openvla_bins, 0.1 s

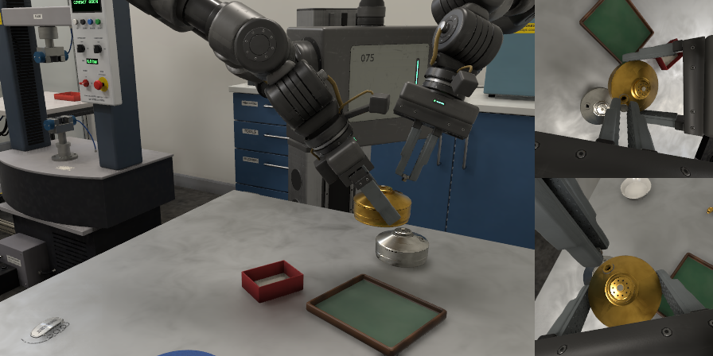R 173 38 749, 62 75 23, 0 30 -95, 84. L 212 -11 752, -38 92 11, -89 -39 22, 11. Base. Camera 374, -1 -95 -30

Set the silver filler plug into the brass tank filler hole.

128 128 128 128 128 128 172 127 130 129 128 128 128 0 128 128 128
